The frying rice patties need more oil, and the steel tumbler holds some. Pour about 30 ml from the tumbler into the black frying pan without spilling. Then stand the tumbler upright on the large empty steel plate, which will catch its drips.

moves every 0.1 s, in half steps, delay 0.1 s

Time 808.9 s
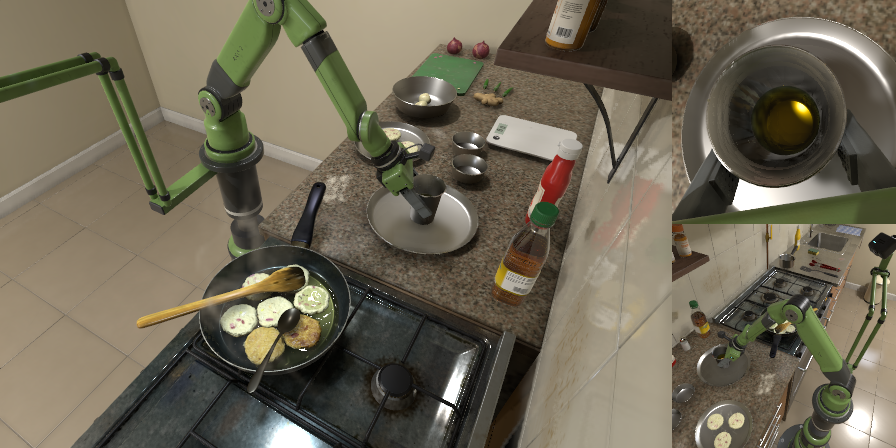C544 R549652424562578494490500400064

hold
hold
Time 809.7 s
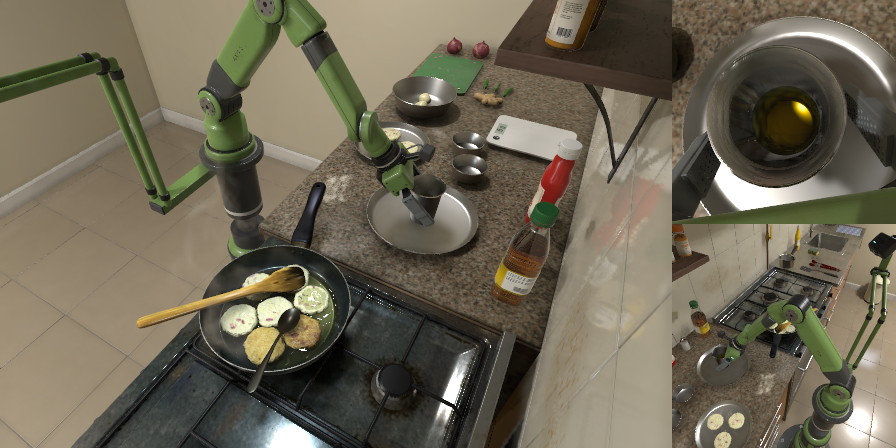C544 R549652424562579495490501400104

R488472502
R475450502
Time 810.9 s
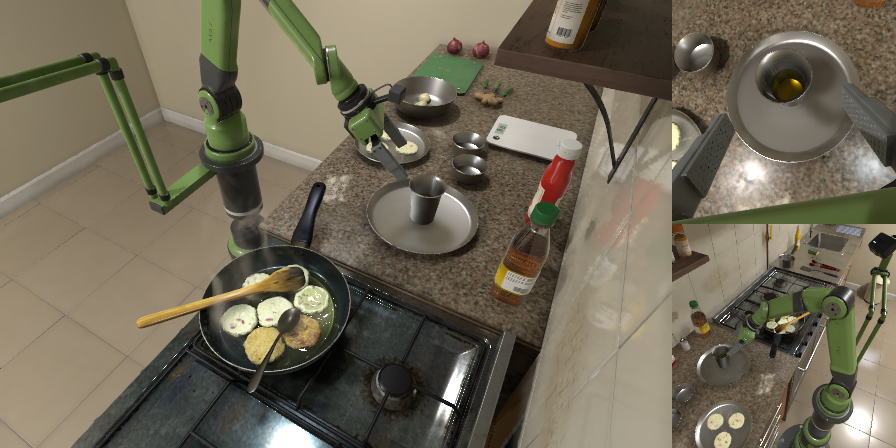C544 R531622426562579494490501400104

R500500500
hold
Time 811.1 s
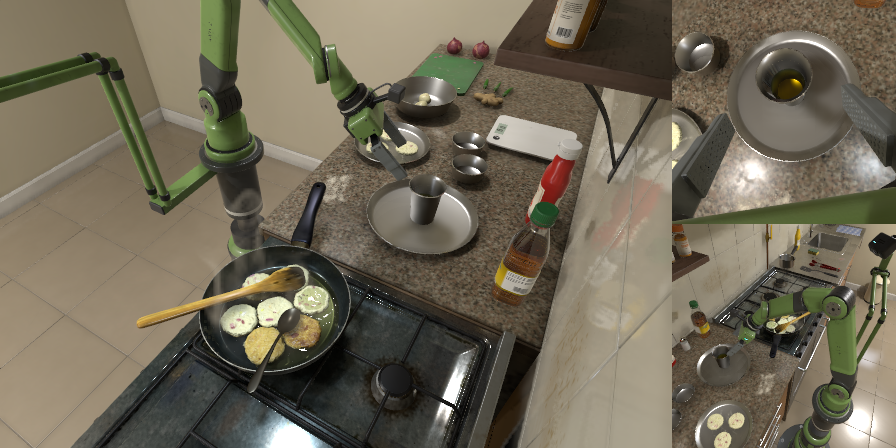C544 R531622426562579494490501400104

hold
hold
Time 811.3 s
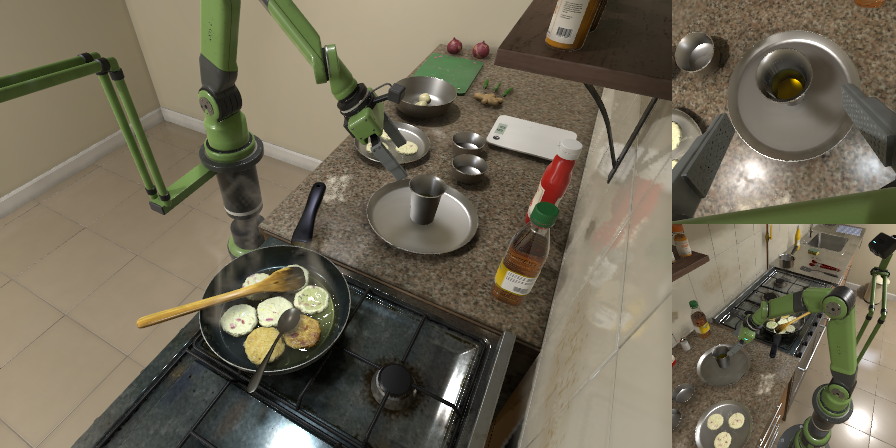C544 R531622426562579495490501400104

hold
hold
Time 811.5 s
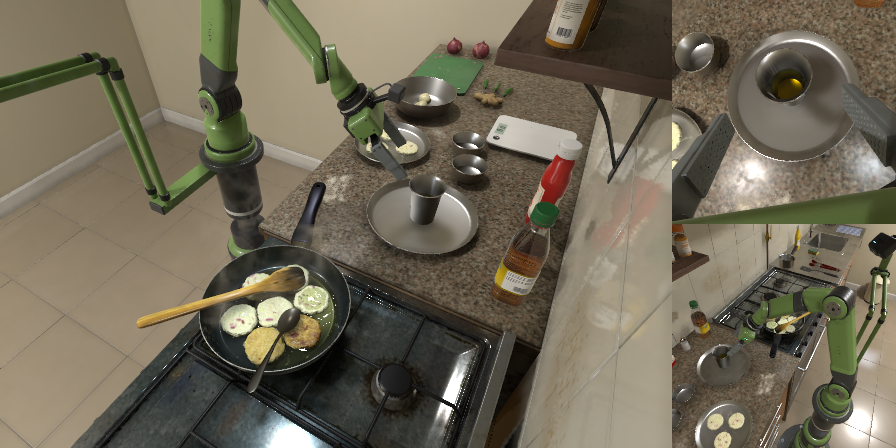C544 R531622426562579494490501400104

hold
hold
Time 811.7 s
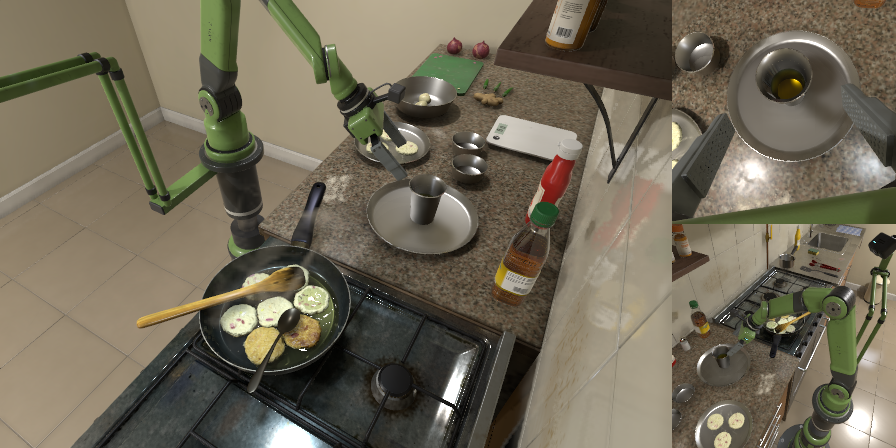C544 R531622426562579494490501400104

hold
hold
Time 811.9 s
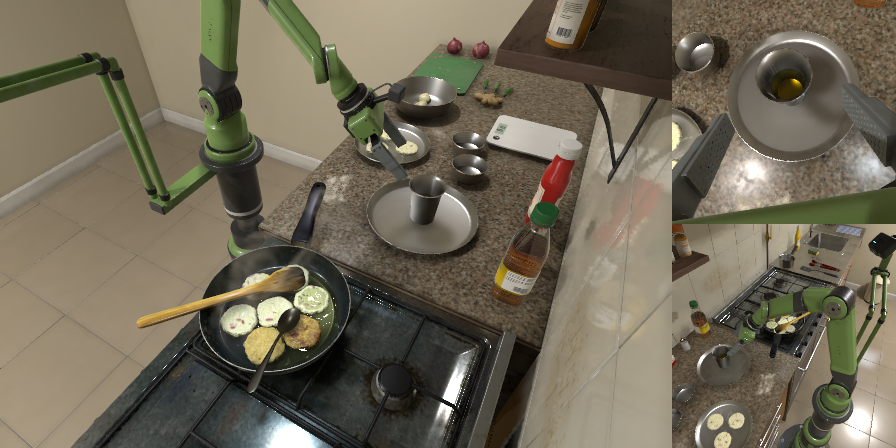C544 R531622426562579494490501400104

hold
hold
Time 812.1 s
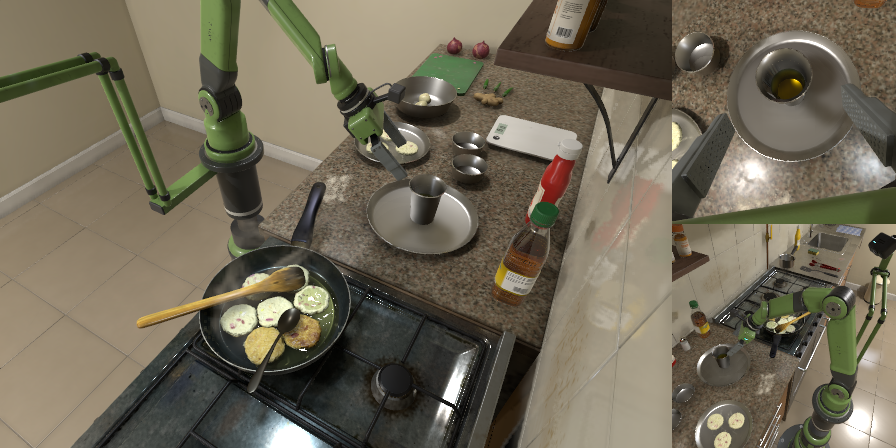C544 R531622426562579495490501400104

hold
hold
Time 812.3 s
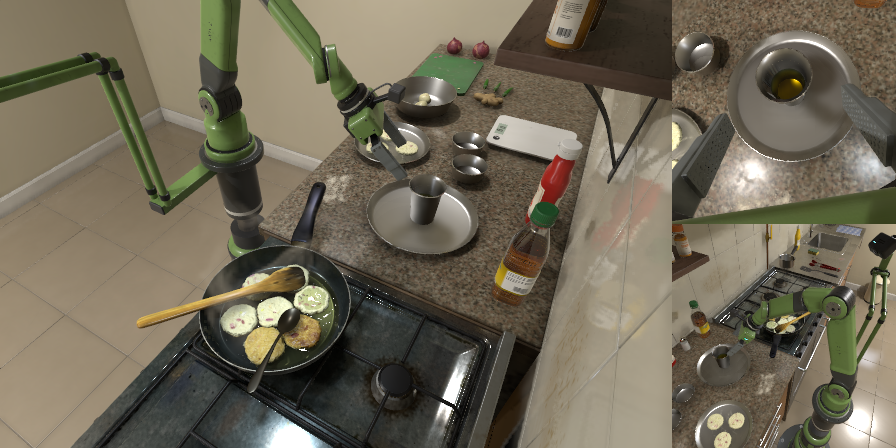C544 R531622426562579495490501400104

done
